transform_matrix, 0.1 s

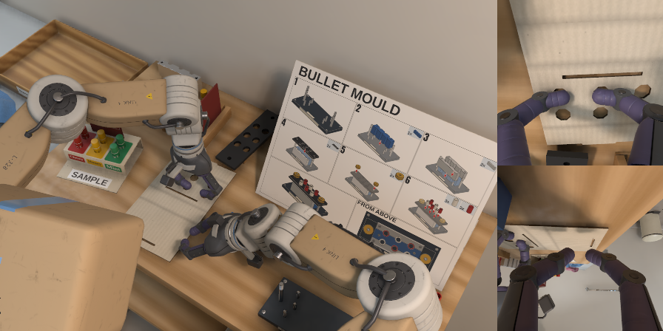R 374 111 58, -4 74 -67, -100 -6 0, 12, tips 0 -15 146, 0 14 147. L 496 199 0, 0 0 -100, -7 100 0, 23, tips 0 21 130, 0 -19 130. Base. Camera -45 -341 1009, 51 37 -77, 56 -83 -3
right matrix: 0.040 -0.998 -0.043 0.374 -0.668 -0.058 0.741 0.111 -0.743 -0.001 -0.670 0.058; gripper: 0.012; thumb: 0.000 -0.015 0.146; index: 0.000 0.014 0.147
left matrix: -0.998 -0.067 0.005 0.496 -0.067 0.998 0.002 0.199 -0.005 0.001 -1.000 0.000; gripper: 0.023; thumb: 0.000 0.021 0.130; index: 0.000 -0.019 0.130
base: 0.000 0.000 0.000

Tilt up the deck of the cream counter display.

right matrix: 0.040 -0.998 -0.043 0.373 -0.669 -0.058 0.741 0.110 -0.743 -0.001 -0.670 0.059; gripper: 0.013
left matrix: -0.998 -0.067 0.004 0.486 -0.067 0.998 0.001 0.190 -0.004 0.000 -1.000 0.000; gripper: 0.009; thumb: 0.000 0.011 0.125; index: 0.000 -0.003 0.122
